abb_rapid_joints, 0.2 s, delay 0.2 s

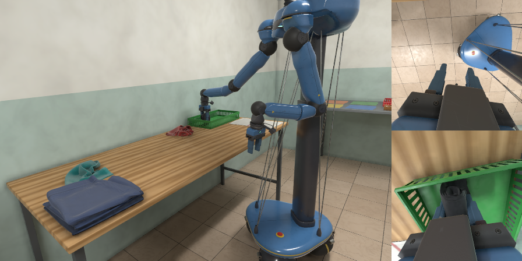R joints 45 41 43 0 -82 -94, 495 -628 69, 3 -2 -100, 76 -65 4, 40. L joints 11 -28 128 7 -97 -64, 273 225 73, 7 -11 -99, -81 -58 1, 45. Torso joints 749. Base. Camera 565 1399 505, 1 -97 -26, -100 1 -5
T_ROB_R: MoveAbsJ [44.9,40.8,43.2,0.3,-81.8,-94.2], vmax, fine, tool0;
T_ROB_R: g_MoveTo 40.3;
T_ROB_L: MoveAbsJ [10.6,-28.1,128.3,6.8,-97.5,-63.9], vmax, fine, tool0;
T_ROB_L: g_MoveTo 45.2;
Set_torso [748.7];
Set_base [0.0,0.0,0.0];

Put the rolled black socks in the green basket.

T_ROB_R: MoveAbsJ [45.0,40.9,40.5,0.4,-80.0,-94.3], vmax, fine, tool0;
T_ROB_R: g_MoveTo 40.1;
Set_base [-0.1,0.0,0.0];
